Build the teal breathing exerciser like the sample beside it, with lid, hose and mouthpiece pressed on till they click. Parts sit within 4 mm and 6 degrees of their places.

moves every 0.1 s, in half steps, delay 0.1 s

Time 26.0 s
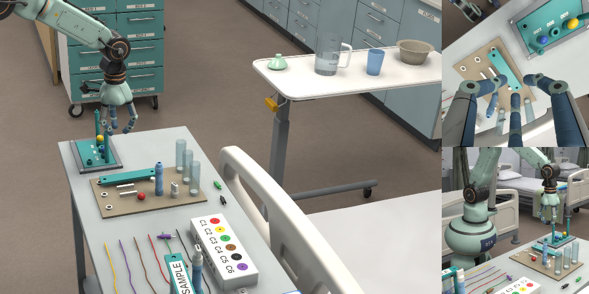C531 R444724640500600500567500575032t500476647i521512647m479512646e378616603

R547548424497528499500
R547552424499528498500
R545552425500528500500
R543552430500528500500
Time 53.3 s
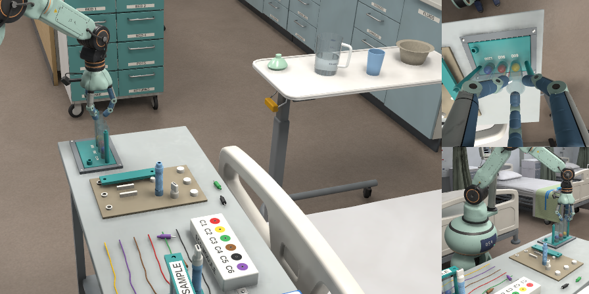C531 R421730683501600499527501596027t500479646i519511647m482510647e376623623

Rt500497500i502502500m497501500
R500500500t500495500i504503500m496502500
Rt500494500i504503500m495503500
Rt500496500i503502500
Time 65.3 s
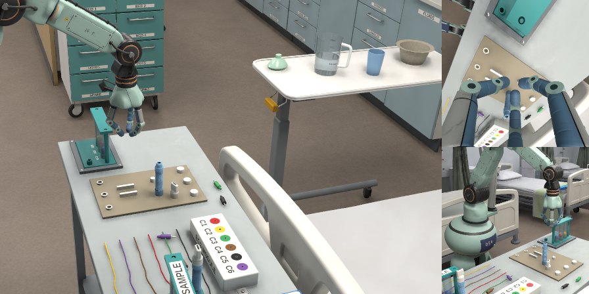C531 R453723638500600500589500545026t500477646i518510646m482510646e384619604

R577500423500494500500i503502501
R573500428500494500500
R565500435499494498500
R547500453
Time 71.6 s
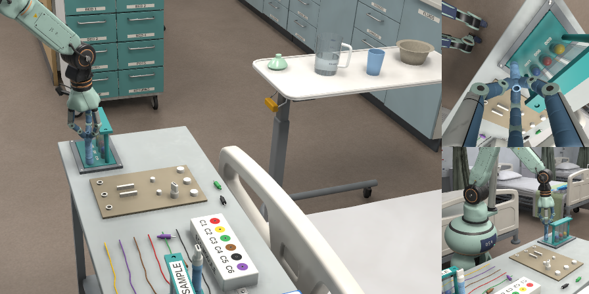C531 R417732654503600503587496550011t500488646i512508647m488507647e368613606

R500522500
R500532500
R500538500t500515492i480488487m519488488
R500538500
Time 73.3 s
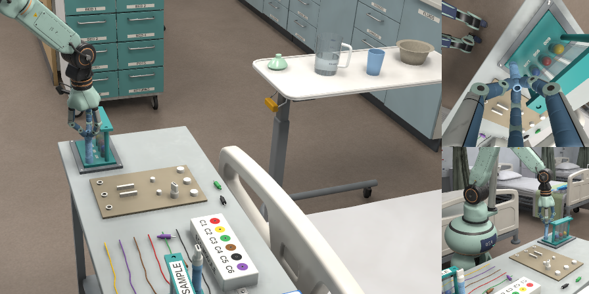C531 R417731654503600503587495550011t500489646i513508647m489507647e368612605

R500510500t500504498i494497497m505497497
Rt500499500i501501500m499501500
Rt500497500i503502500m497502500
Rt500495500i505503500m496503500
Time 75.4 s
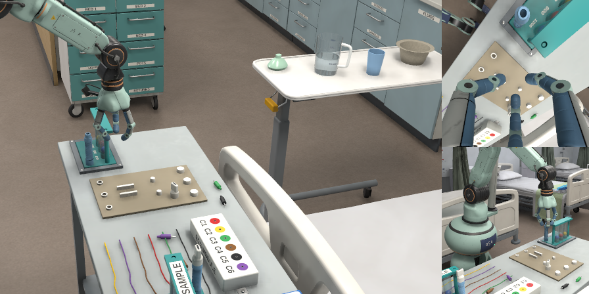C531 R446726638501600503580498560038t500473646i524514647m477513647e379616603

R594534446497488499500
R592536447497490499500
R592538447497490499500
R590538451497490499500
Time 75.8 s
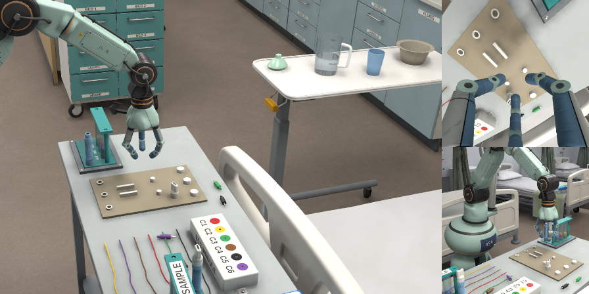C531 R466733626500600501574499567038t500473646i524514647m477513647e395626603

R585538455497490499500
R576536459497490499500
R554526469
R533516481499496498500
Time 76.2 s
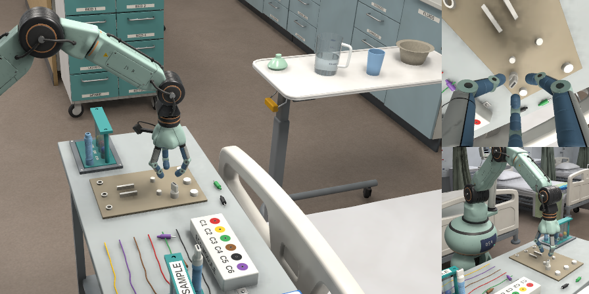C531 R482741617499600500570501572038t500473646i524514647m477513647e407637601

R515506493
R504502498
R500500500
hold
R500502500i498499499m501499499
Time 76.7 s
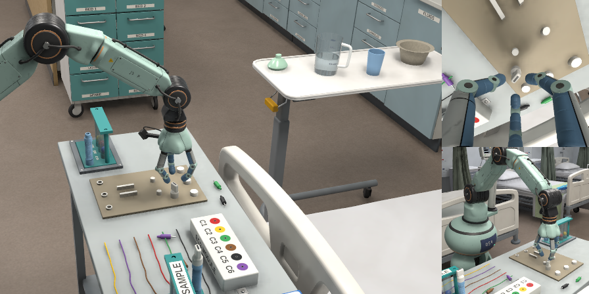C531 R484742616500600500569500572038t500473646i524514647m477513647e408639600

R500510500t500504499i494496498m506496498
R498520501t500501500i499499500m501500500
R499536503t500505499i494496498m506497498
R501546502t500499501i502501501m498501501
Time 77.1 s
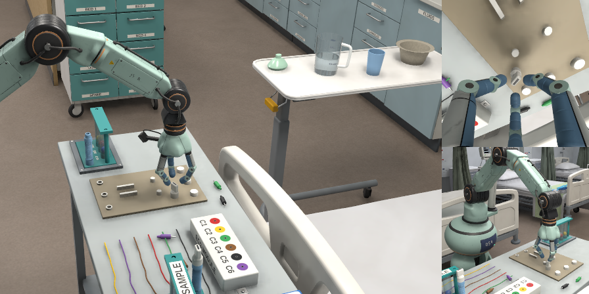C531 R484746616500600500569500572032t500476646i520511646m480512646e410640601

R501544502
R500534500
R498526501t500499500
R500518500t500506500i495498500m504498500
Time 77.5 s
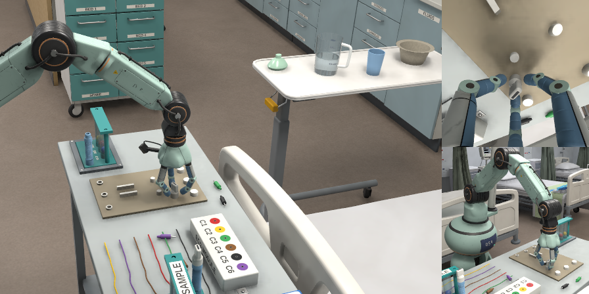C531 R484754616500600500569500572034t500475647i522512647m479512646e412644601

R500508500t500506500i495498500
R500504500i495497500
Ri498499500
Rt500505498i495497498m505497498
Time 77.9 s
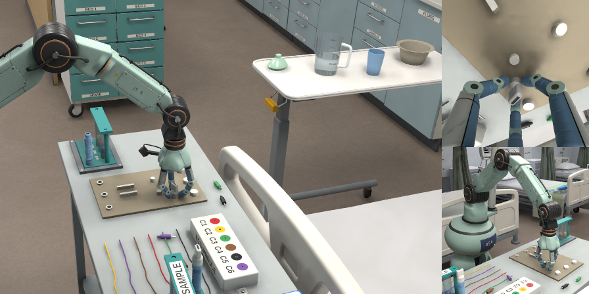C531 R484755616500600500569500572024t500480647i517510647m483510646e413645602

Rt500502500i498499500m502498500
Rt500505498i494496497m505497498
R500498500t500509496i488493494m511494495
R500488500t500513494i484490491m516491491
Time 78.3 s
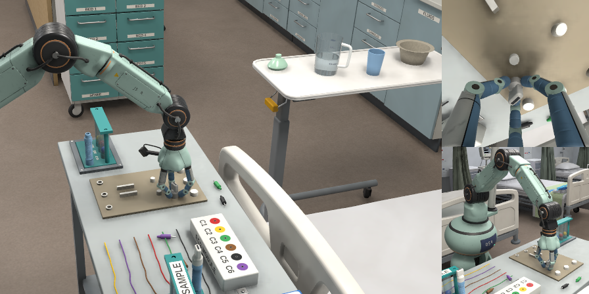C531 R484755616500600500569500572020t500483646i515509646m484509646e413645602

R498476501
R491456504500502500500i486491492
R481438511500506500500m514492492
R460432523500510500500
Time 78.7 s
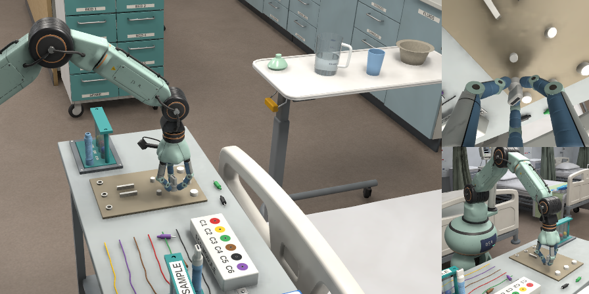C531 R482746618500600500571500571018t500483646i514508646m485509646e408639601

R439436534500510500500i486492492
R426444540500510500500
R421454544500510500500
R419462548500512500500
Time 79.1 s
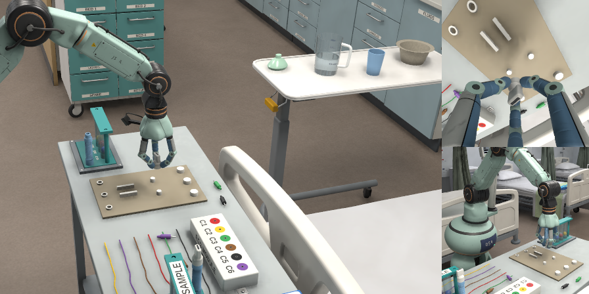C531 R467734626501600500576499565018t500483646i514509646m485508645e395626603

R416468547501512502500
R416472547501510502500
R415474550501510502500
R413476550499510503500
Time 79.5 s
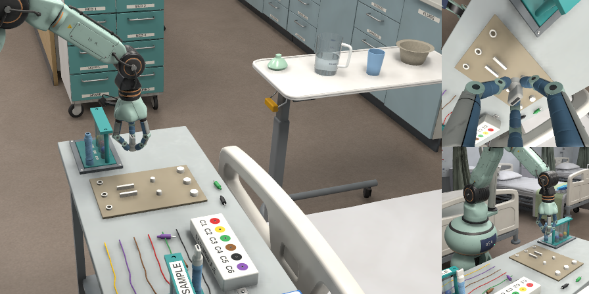C531 R448727637502600500581499558018t500483646i514509646m485508645e381618604

R412478549498512501500
R414482548500512500500
R417484549501510502500
R421486544501510502500
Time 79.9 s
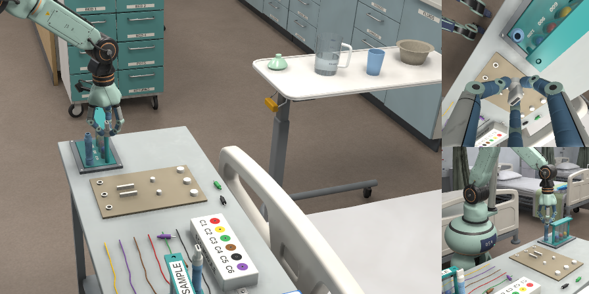C531 R429723648502600499586499551018t500483646i514509646m485508645e370613604

R430488538501508502500
R450492529501506502500
R471496518
R488498508
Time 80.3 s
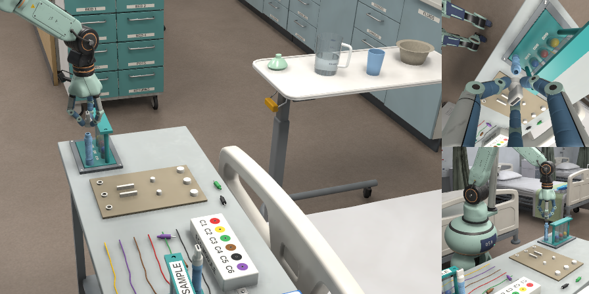C531 R417721654502600499588499547018t500483646i514509646m485508645e365611603

hold
hold
hold
R501512502500498500500
R501524502499494503500
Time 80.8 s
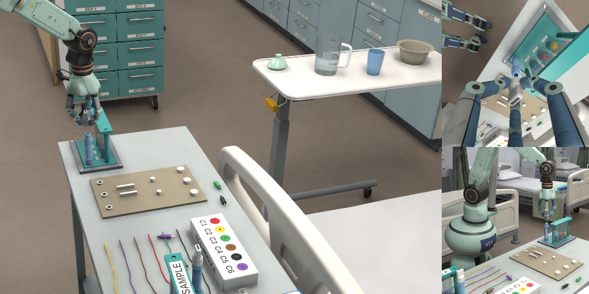C531 R417722655501600499588499548018t500483646i514509646m485508645e365611603

R503530501499494503500
R503530503500494500500
R501526502500496500500
R500520500i487491492m515493492
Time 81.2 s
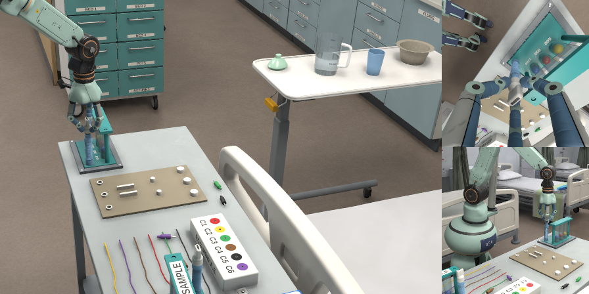C531 R417728655500600498586501551018t500483646i514509646m485508645e368613606

R500512500
hold
R500502500
hold
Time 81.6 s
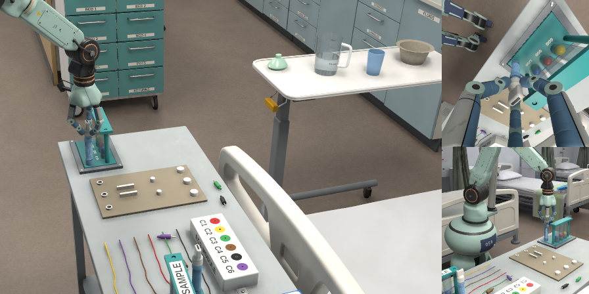C531 R417729655500600498586501551018t500483646i515508646m485509645e369613607

R500504500t500515492i482489489m519490489
R500510500t500526484i469482476m531483476
R500516500t500534475i461477462m539478462
R501522502i461477461
R501528502
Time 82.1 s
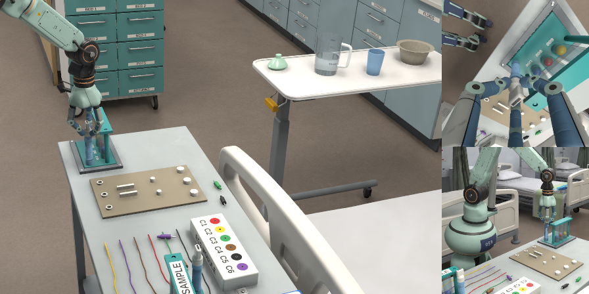C531 R417731655500600498586501551016t500485645i514508645m486509644e370614608

R501534502i460477461m538477464
R501540502i461478462
R501532502
hold
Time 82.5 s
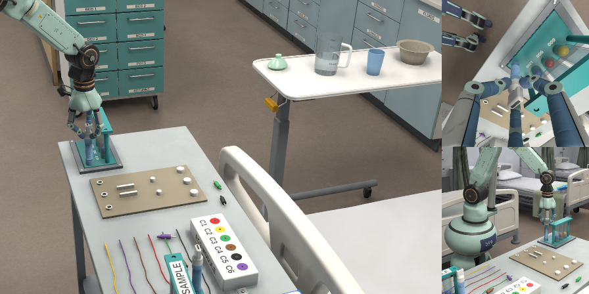C531 R417733655501600499586500551016t500484644i513507643m486509644e371614609

R501520502
R500510500
R500500500
R500492500
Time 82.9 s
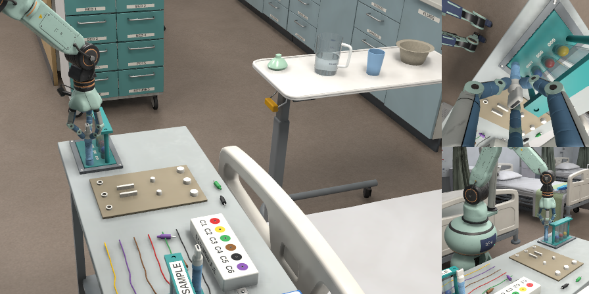C531 R417733655500600499586500551016t500484644i513507644m486508644e370614608

R500488500
R500486500
hold
hold
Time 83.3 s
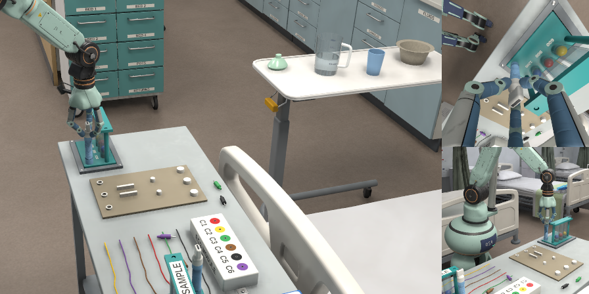C531 R417731655500600498586501551016t500484644i514508644m486509644e370614607

hold
R500506500
R500514500t500526484i468481474m531481475
R500510500t500510496i488493494m512493494
